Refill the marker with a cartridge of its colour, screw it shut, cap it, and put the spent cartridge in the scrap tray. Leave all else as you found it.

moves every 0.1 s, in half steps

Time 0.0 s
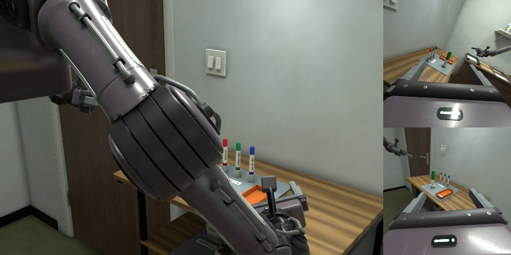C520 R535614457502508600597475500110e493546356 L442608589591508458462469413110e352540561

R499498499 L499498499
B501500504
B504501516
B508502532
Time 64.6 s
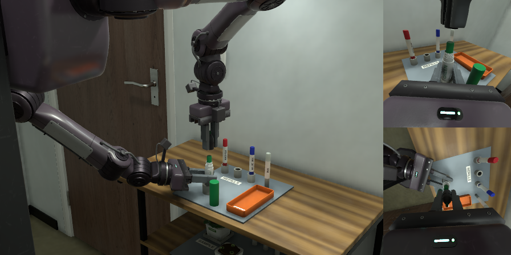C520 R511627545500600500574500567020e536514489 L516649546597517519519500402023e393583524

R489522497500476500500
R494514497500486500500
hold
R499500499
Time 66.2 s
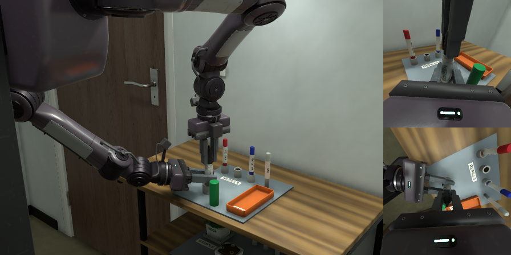C520 R511637545500600500591500542020e534521491 L515649546597518519520500402023e393583524

R497506500500604500500
R499506499500606500500
R497504497501606499500
R497504497501606499500
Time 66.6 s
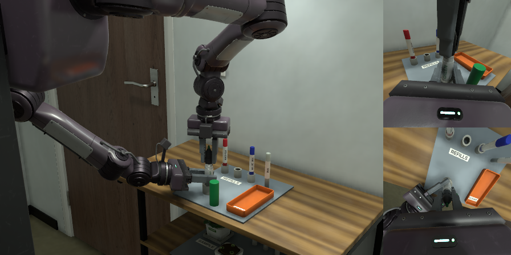C520 R511637545500600500593500464020e535528487 L515649546597517519519500402023e393583524

R499504499500606500500
R499504499500606500500
R497504500500608500500e496524493
R499504499500608500500
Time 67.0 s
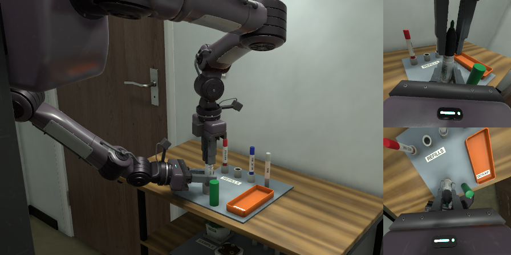C520 R511637545500600500538500407020e535533484 L515649546597518519520500402023e393583524

R499504499500606500500
R497504497500606500500
R496504499500606500500
R496504499500606500500
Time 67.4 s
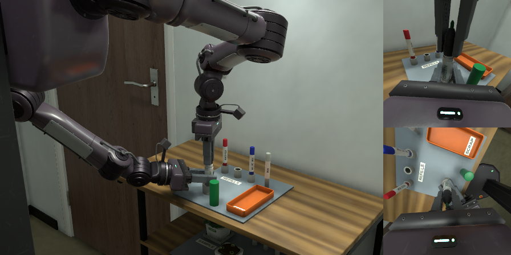C520 R511637545500600500460500408020e535539481 L515649546597518519520500402023e393583524

R499504499500606500500e494520494
R499504499501606501500
R497504500501606501500
R497504500500606500500
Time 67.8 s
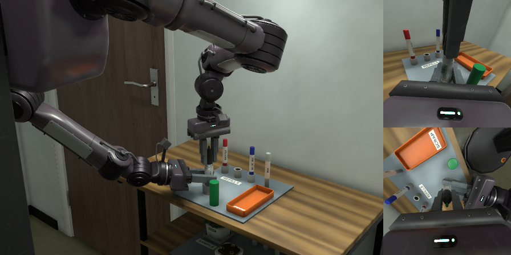C520 R511637545500600500406500466020e534544479 L515649546597518519520500402023e393583524

R497504500500608500500
R496502499501606501500
R497502497501606501500e491518494
R497502500501600501500e497502503
